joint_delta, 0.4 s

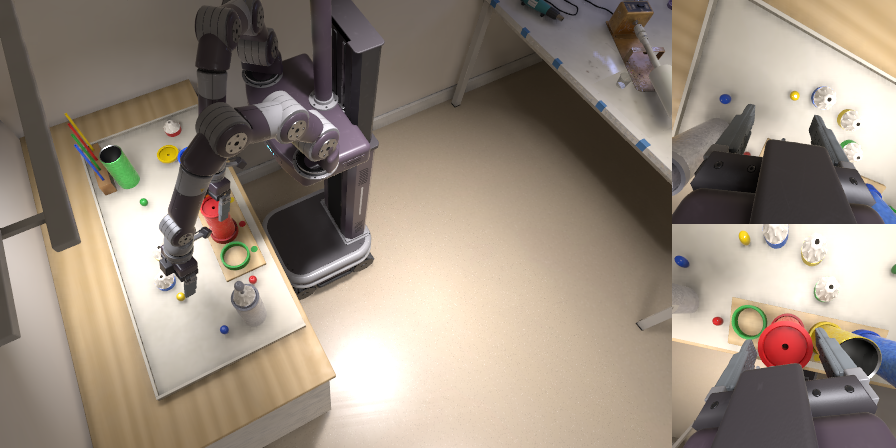R joints -51 22 30 93 -24 21 50, 373 143 980, 29 12 -95, 37 -93 0, 85. L joints 14 32 19 94 0 17 1, 527 307 961, 29 7 -95, 25 -97 0, 79. Torso joints 749. Base. Camera 362 883 2101, -22 -42 -88, -89 46 0

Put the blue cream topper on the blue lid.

R525461470525546542437500 L500500500500500500501500
